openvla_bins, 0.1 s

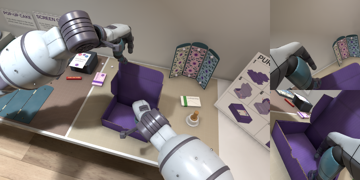R 24 136 819, 3 54 84, -16 -83 53, 25, tips 21 27 153, 22 89 155, 9 54 93. L -30 -132 693, 22 48 85, -37 85 -38, 15, tips 22 -33 153, 23 -83 155, 9 -54 93. Base. Camera 745, 3 -63 -77

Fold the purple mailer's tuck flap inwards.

128 128 128 128 128 128 55 128 128 128 128 128 128 128 128 128 128 128 128 128 128 128 33 128 128 128 128 128 128 128 128 128 128 128 128
